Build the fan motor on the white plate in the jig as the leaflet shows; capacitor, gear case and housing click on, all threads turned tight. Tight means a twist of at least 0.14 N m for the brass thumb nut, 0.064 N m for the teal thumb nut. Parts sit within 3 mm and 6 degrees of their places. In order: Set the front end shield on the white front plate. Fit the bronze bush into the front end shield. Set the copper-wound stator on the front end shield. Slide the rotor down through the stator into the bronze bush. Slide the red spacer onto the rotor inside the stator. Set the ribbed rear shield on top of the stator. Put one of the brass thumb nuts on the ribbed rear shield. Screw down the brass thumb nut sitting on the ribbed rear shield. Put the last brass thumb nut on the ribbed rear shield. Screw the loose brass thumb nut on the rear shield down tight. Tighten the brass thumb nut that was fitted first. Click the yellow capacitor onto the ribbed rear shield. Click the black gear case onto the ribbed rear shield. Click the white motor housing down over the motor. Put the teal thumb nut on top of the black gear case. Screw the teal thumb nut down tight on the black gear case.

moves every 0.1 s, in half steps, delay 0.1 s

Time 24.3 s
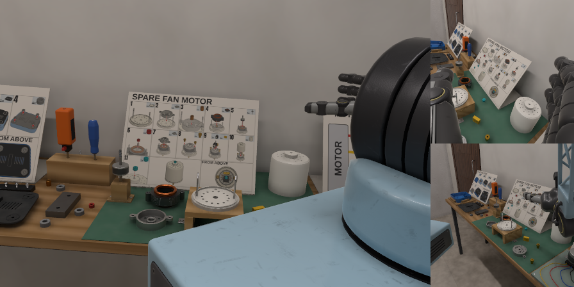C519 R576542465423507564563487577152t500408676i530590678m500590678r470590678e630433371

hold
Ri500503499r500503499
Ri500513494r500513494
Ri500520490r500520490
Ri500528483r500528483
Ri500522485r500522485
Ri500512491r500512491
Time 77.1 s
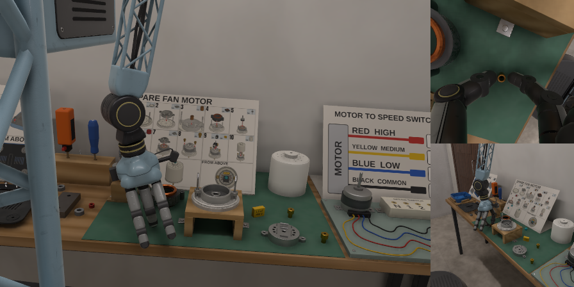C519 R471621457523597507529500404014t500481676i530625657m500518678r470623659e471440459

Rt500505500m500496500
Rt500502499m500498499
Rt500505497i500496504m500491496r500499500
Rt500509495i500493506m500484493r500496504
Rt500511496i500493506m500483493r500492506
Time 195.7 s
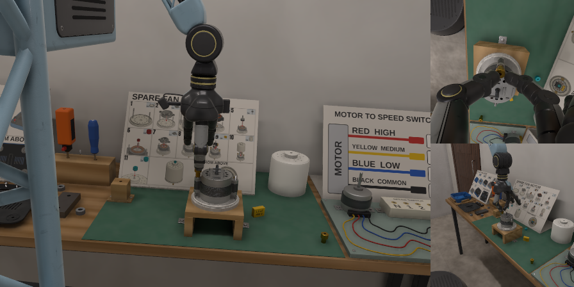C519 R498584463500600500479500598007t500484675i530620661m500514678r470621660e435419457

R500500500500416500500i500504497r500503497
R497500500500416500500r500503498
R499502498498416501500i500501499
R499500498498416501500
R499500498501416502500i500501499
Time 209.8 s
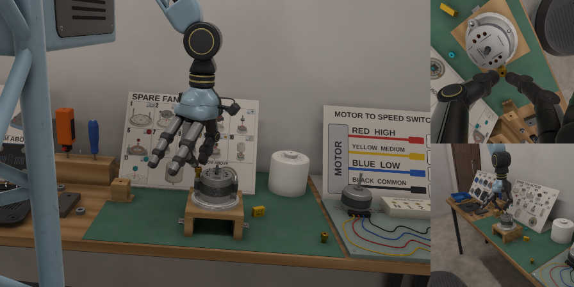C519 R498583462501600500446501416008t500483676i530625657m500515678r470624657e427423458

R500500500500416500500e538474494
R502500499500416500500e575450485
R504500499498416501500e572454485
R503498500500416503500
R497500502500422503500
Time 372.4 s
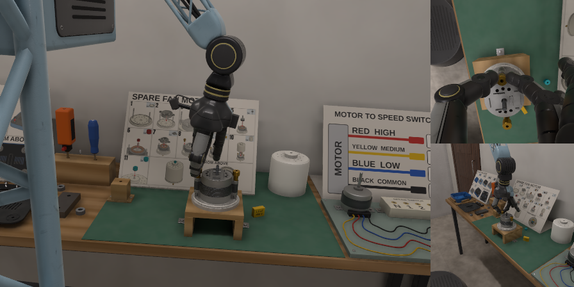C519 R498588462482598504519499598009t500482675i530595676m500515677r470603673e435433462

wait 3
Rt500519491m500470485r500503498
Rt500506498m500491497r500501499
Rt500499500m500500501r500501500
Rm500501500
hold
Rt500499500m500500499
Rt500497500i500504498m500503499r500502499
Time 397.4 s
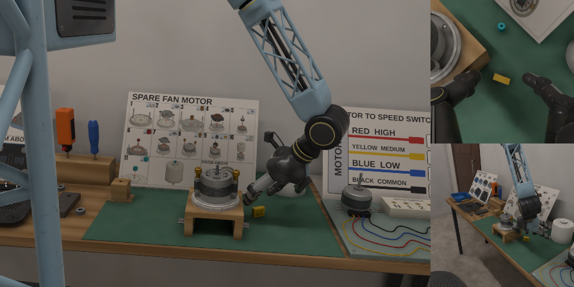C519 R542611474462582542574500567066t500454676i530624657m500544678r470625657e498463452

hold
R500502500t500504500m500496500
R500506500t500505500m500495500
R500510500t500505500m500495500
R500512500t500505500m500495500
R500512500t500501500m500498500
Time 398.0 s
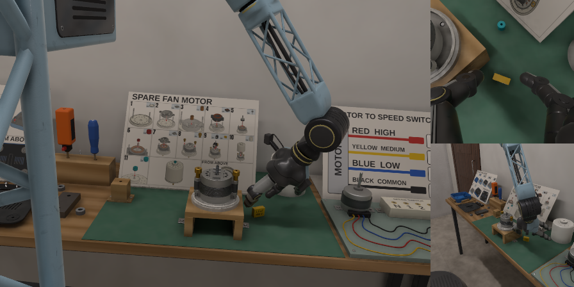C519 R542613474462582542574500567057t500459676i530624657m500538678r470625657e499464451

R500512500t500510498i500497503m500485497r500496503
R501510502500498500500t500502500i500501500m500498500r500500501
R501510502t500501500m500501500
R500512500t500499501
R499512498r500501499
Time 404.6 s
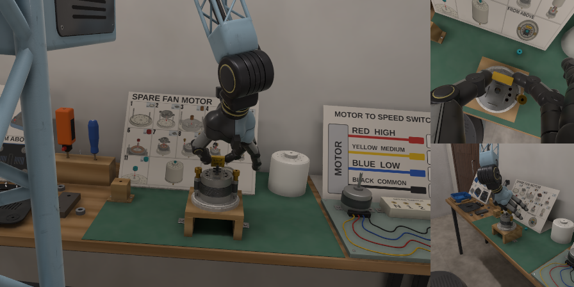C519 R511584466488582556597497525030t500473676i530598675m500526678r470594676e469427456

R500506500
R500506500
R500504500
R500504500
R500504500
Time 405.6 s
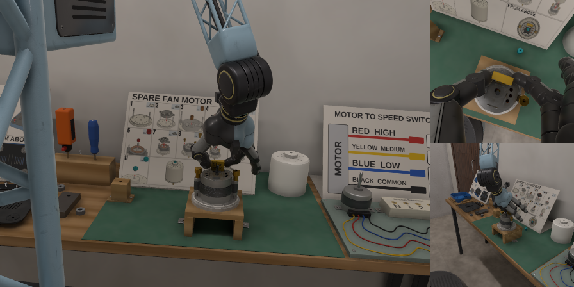C519 R511586466488582556597497525030t500473676i530595676m500526678r470594676e469430457

R502512499t500517494m500473490
R502512499t500519493m500470488
Rt500521492m500467486
R502508499t500523491m500464484
R502504499
R502500499
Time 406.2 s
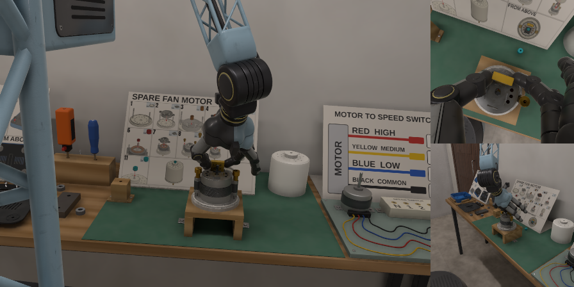C519 R511587466488582556597497525029t500474675i530595676m500526678r470594676e470430457

R502496499
R502494499
R502492499
hold
hold
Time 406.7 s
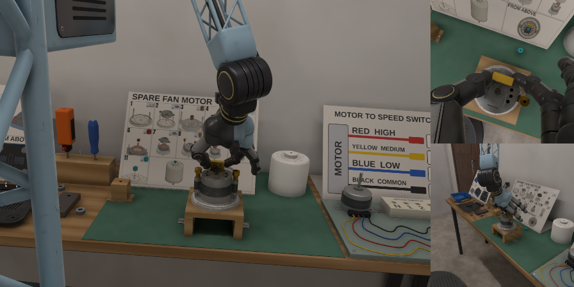C519 R511586466488582556597497525029t500473675i530595676m500526678r470594676e469429457

R500500500
hold
hold
hold
R500500500
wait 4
Rt500513496m500479493
Rt500501500m500498500
Rt500499500m500501500
hold
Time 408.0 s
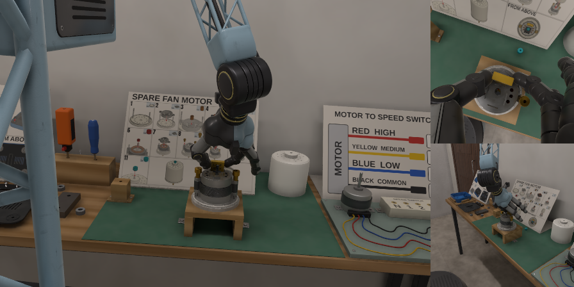C519 R511586466488582556597497525034t500471676i530595676m500528678r470594676e470429457

Rt500499500
Rm500500499
Rt500496500m500504500
Rt500491500i500514492m500508500r500515492
Rt500487500i500517491m500510500r500520489
Rt500491500i500517490r500522486
Rt500492500i500515490m500504500r500517488
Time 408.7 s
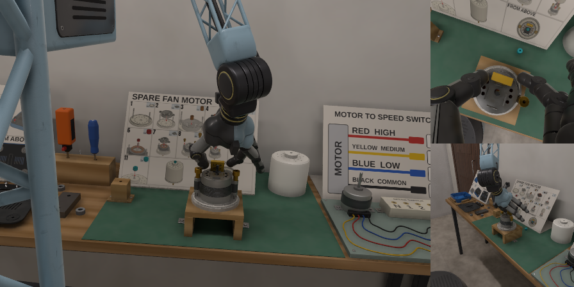C519 R511586467488582556597497525050t500464675i530610668m500538678r470612667e470429457

Rt500492501i500513490m500501500r500511491
Rt500492501i500510492r500507495
Rt500491501i500506495
Rt500491501
Rt500490501
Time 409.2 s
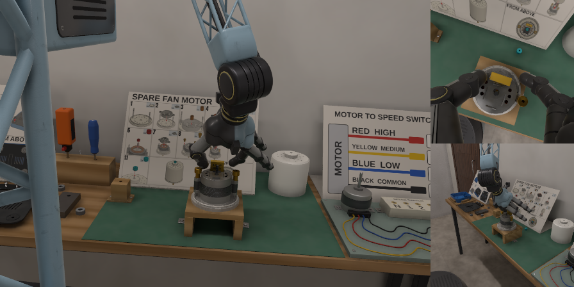C519 R511586467488582556597497525053t500462675i530624657m500539678r470624657e470429457

R495486496
R495456496t500490501
R478436501t500491501e471436485
R445438514498500501500t500502500r500500499e442430487
R415452528496500501500t500505500e422432487
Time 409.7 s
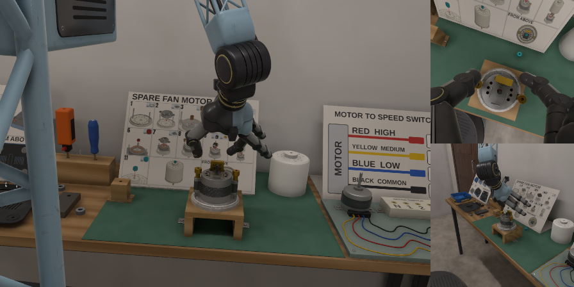C519 R506576467488582556597497525062t500453676i530624657m500539678r470624658e463418454

R403460534496500501500t500506500r500501499e413436486
R402464533494502502500e413440482
R400466534494502502500e414444478
R400470537494502502500e418446475
R400472537494502502500e422448471
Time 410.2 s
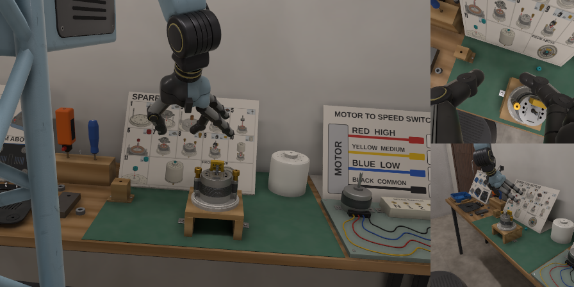C519 R480566476488584552597500523057t500459676i530624657m500539678r470625656e441403449

R400474537494502502500e430452468
R401474538494502502500e435454464
R401476541494502502500e440456465
R402478543491504502500e448460465
R402478543492504503500e456464469
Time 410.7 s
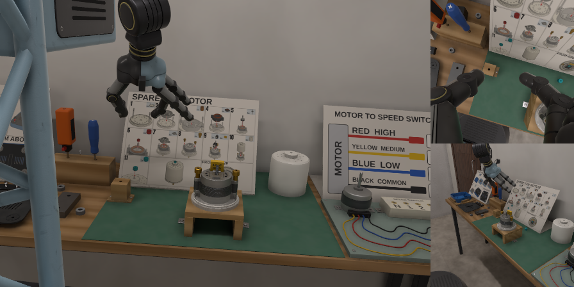C519 R453560486488587547598503520056t500459676i530624657m500539678r470625657e424391440

R403480544492502503500e464470470
R403482547492502503500
R402484550494502502500
R403484552494504502500
R405488553492504503500e501492494
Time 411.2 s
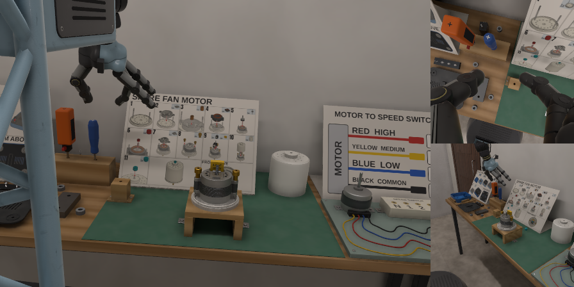C519 R426555499487590542598507516056t500459676i530624657m500539678r470625657e418385434

R407492556494502505500e512500503
R410496560495502504500e528508514
R413500564495502504500
R418506573495502504500
R430518579495502504500
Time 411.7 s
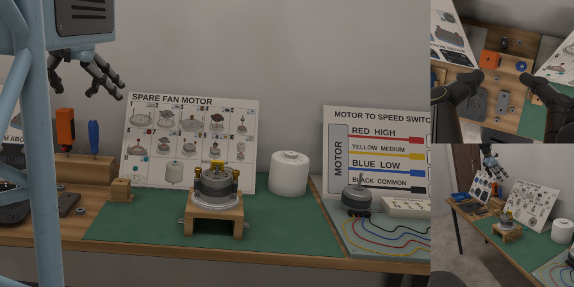C519 R403555515486592537599510513056t500459676i530624657m500539678r470625657e426388439

R446530587495502504500
R471542583498502504500
R498554570498502504500
R508558547
R509554521
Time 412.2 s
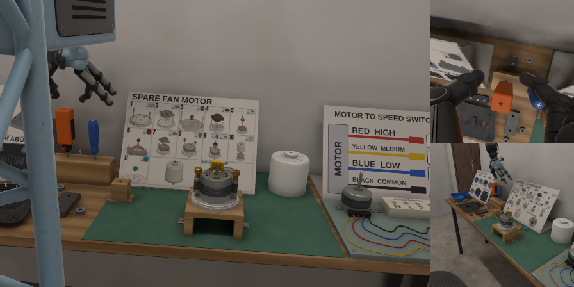C519 R396566534485593534599512510056t500459676i530624657m500539678r470625657e441408452

R504540505
R500520497
hold
hold
hold
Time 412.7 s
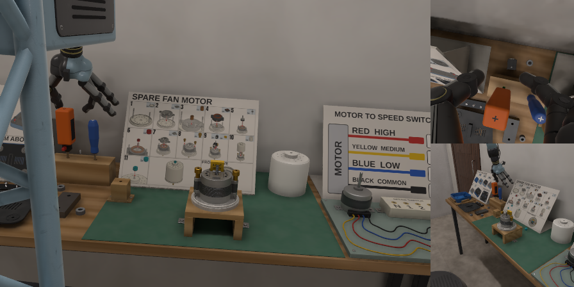C519 R397571535484592535599513511056t500459676i530624657m500539678r470625657e438412454

R500512503497498500500t500501500m500499500
R502526506494496499500t500506499i500498502m500492499r500498502
R509544511489494499500t500502500i500501500m500499500r500500501
R509552515486492498500t500505499i500499501m500493499r500499501
R509556515486492498500t500499500i500501499m500502500r500500499e568590526
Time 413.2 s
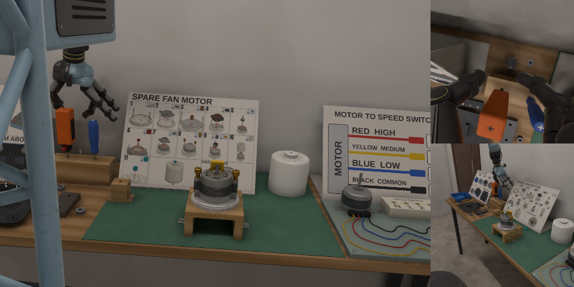C519 R398579537485595527598512514049t500462676i530625657m500535678r470625657e449423458

R507556515487492500500t500499500
R505550514487494500500r500504497
R507544512490494500500
R503532508494496499500r500504496
R502524503497498500500r500501499
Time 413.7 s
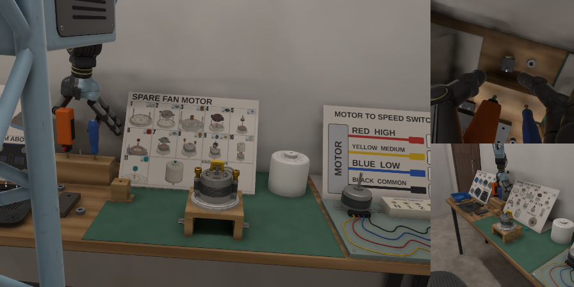C519 R399592540484597516598513518051t500461676i530623659m500536677r470625657e458442462

hold
hold
R500500500
hold
R500502500t500502500i500502498m500499500
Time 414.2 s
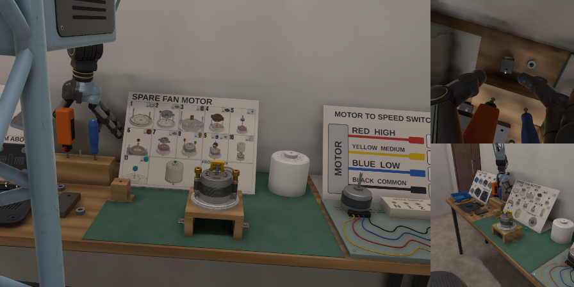C519 R399594540484597516597513518051t500461676i530623659m500536677r470625657e457444463

R502504499t500503500m500497500r500499501
R502508499499500498500t500509498i500499501m500487497r500495504
R500512500t500501500i500503498m500500501r500500499
R500512500497500500500m500503501r500501499
R503512500m500506502
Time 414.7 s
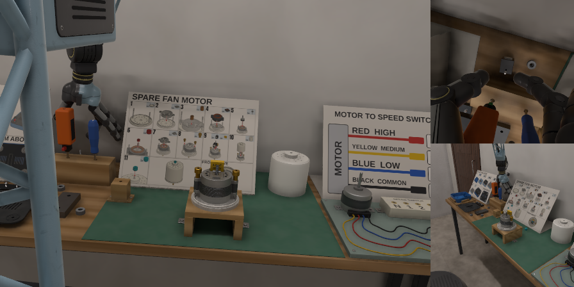C519 R399596540485598515598512518044t500465675i530623659m500532678r470623658e457446463

R503510500499500498500
R501510502499500498500
R498510501
R500512500497500500500
R500512500
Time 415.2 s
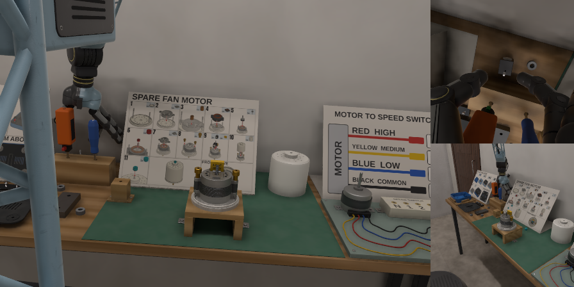C519 R400599540486598514598512518047t500464676i530624658m500534678r470624657e456449464

R500514500
R501512502497500500500e501516502
R501512502496500498500e504522502
R502498499497500500500
R499502498497500500500
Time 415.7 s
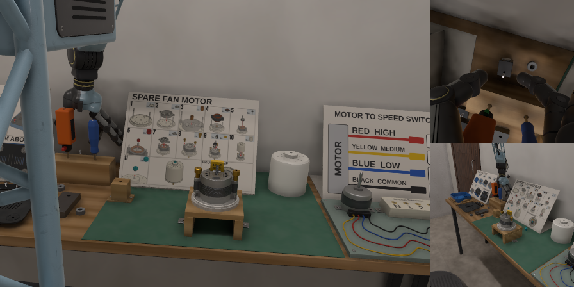C519 R400601540485598514598512518047t500464676i530624658m500534678r470624657e456450464

hold
hold
hold
hold
R500500500501502502500
R501500502501504502500
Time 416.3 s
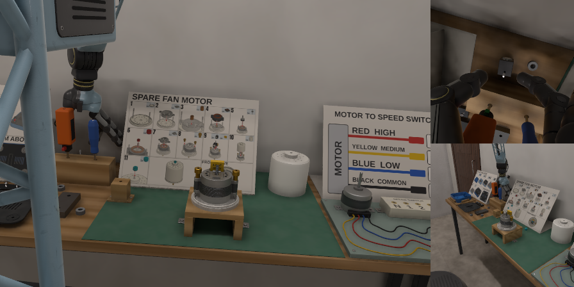C519 R399601540485598514598512518047t500464676i530624658m500534678r470624657e456450464

R501500502501504502500
R501500502502504503500
R502500499502504503500
R502498499504504502500
R500498500503504500500
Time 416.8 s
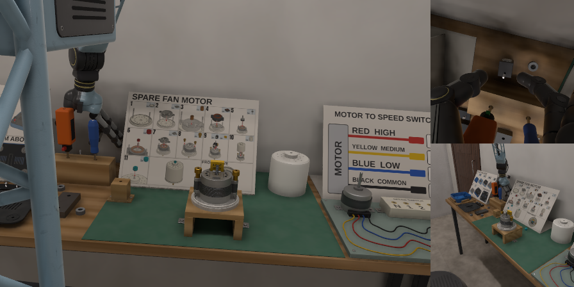C519 R400601540484597517598514514047t500464676i530624658m500534678r470624657e456449464

R500500500501506502500
R501502502501504502500
hold
hold
hold
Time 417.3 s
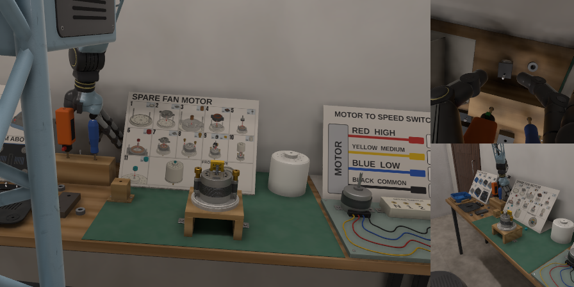C519 R400601541484597518598514512047t500464676i530624658m500534678r470624657e456448464

R500502500
R500504500
hold
R500502500
R502502499
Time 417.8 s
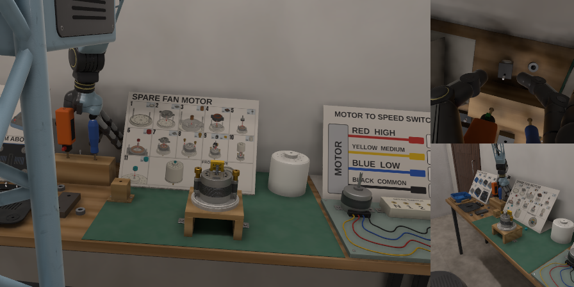C519 R400601541484597518598514512047t500464676i530624658m500534678r470624657e455449464

hold
R500502500
R500502500
R500504500
hold
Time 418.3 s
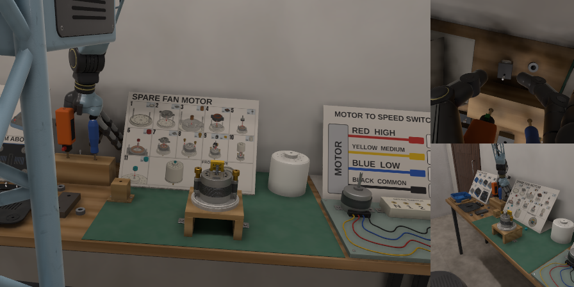C519 R400602541484597518598514512047t500464676i530624658m500534678r470624657e455450464

R500502500
R500502500
hold
R500502500
R500502500
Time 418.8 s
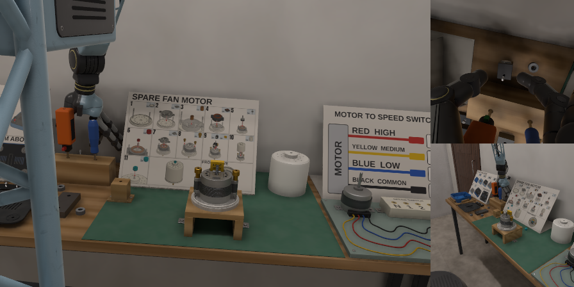C519 R400603541484597518598514512047t500464676i530624658m500534678r470624657e455450464

hold
R500502500
R500502500
R500502500
R500502500
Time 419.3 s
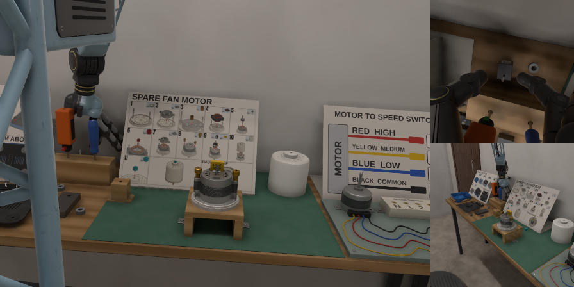C519 R400603541484597518598514512047t500464676i530624658m500534678r470624657e455451464

hold
R500502500
R500502500
R502504499
hold
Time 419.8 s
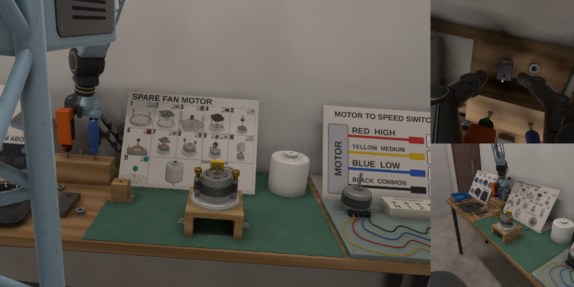C519 R400604541484597518598514512047t500464676i530624658m500534678r470624657e455451464

R500502500
R500502500
R500504500
hold
R500502500
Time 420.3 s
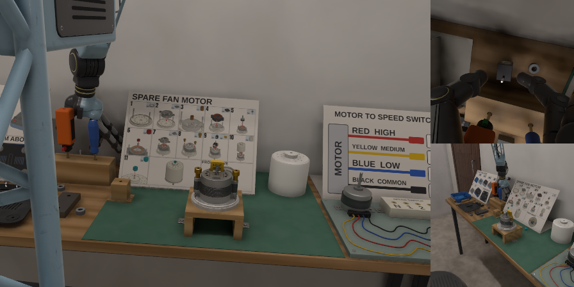C519 R400605541484597518598514512047t500464676i530624658m500534678r470624657e455452464

R500502500
hold
R500502500
R502502499
R502504499
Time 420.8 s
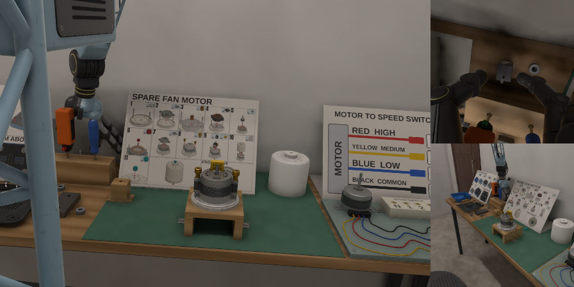C519 R400606541484597518598514512047t500464676i530624658m500534678r470624657e455452464

hold
R500502500
R500502500
hold
R500502500
